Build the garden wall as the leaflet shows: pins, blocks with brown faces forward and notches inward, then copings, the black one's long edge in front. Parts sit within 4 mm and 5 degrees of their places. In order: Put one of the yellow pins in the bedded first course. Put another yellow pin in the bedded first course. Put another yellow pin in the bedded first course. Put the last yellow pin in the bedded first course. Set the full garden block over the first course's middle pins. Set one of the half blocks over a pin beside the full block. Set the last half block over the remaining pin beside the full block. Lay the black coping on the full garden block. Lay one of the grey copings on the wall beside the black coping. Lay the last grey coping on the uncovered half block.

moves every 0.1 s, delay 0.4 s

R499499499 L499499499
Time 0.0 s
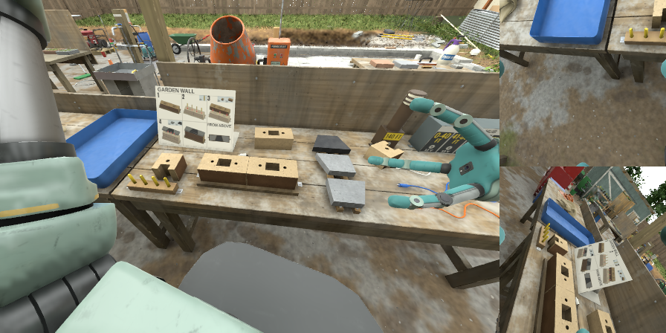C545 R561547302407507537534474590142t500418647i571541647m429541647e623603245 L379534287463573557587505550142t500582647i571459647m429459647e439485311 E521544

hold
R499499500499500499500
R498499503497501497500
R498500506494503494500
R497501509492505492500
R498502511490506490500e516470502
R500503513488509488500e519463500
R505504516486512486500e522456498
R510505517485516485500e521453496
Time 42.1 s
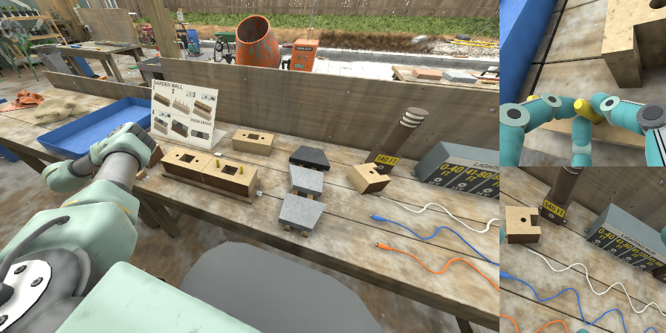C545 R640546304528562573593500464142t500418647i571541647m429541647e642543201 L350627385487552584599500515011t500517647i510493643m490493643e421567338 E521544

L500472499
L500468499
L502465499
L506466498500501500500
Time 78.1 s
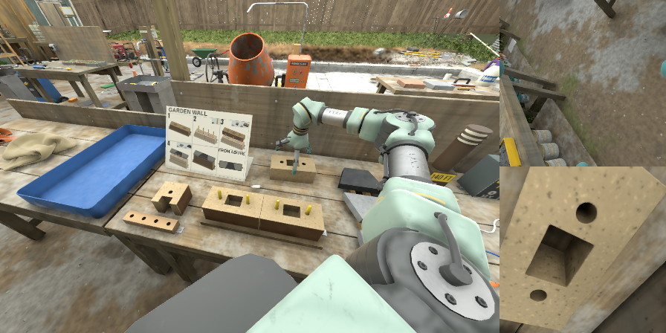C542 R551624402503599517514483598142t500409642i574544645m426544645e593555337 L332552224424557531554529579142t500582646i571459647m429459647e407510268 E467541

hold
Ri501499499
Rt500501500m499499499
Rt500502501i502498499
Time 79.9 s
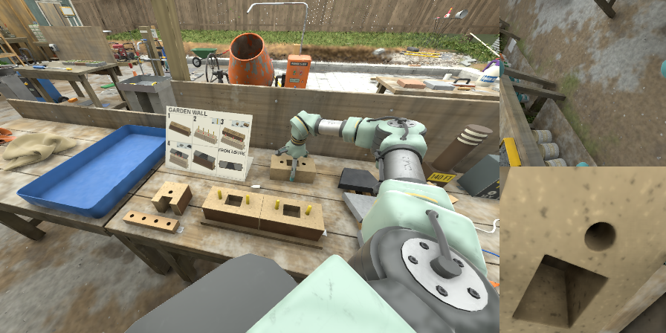C542 R551632402503598518514482597130t500412644i552535645m441537646e592558338 L332552225424557531554529579142t500582646i571459647m429459647e407510268 E467541

Rt500528507i478481498m525482501
Rt500540507i463472492m541473496
Rt500542505i459469488m543471493
hold
Ri478470491m521473495
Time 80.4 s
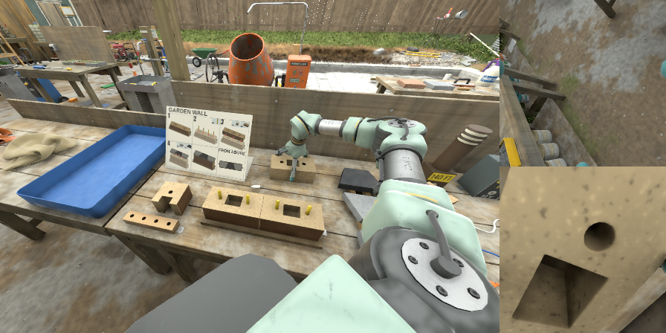C542 R551632402503598518514482597127t500414644i549534646m441537646e593558338 L332552224424557531554529579142t500582646i571459647m429459647e407510268 E467541

Ri483469492m513473496
Rm512472497
Rt500541505i484468492m512471496
Ri485467492m511470496
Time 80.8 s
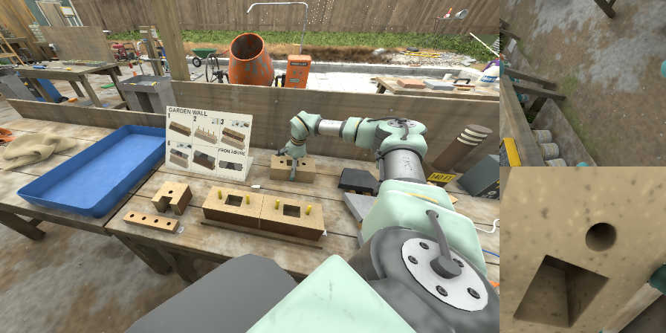C542 R551632402503598518514481597096t500420646i528533644m469533645e593558338 L332552224424557531554529579142t500582646i571459647m429459647e407510268 E467541

R501498499
R501497499i486466493
R501496499m510470497
R500494499
R500493498i487466493m509469497
R500490498
R500488498i488465493m508469496
R500485498
R500481498i489465493m506469496
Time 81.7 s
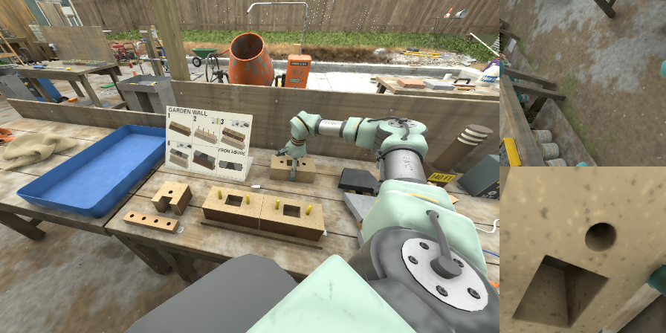C542 R551632402503598519513481597097t500418644i528532644m469533646e593557337 L332552224424557531554529579142t500582646i571459647m429459647e407510268 E467541

R500477498i479472491m519475494
R498473498
R497471498499501501500
R496464495498503501500
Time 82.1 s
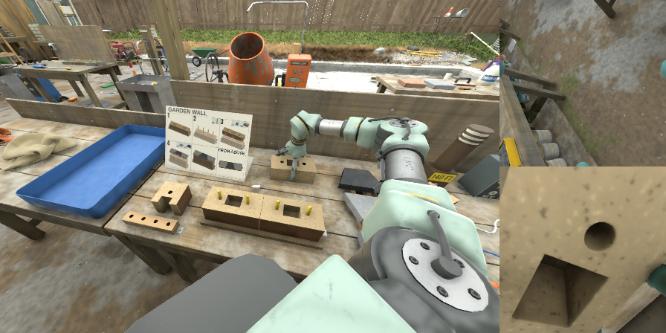C542 R551631401503598519514481597097t500417644i528532644m469532646e593557336 L332552224424557531554529579142t500582646i571459647m429459647e407509267 E467541

R496464494497505501500
R495465491496507501500
R494471489497510502500
R493473487497513503500
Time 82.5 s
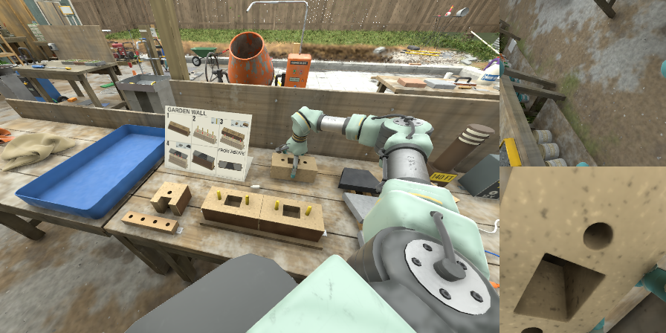C542 R551627401503598519514481597092t500418644i523532644m474531646e593556336 L332552224424557531554529579142t500582646i571459647m429459647e406509266 E467541

R492473485497516503500
R491473482497518503500
R489474480497521503500
R488476478496523504500
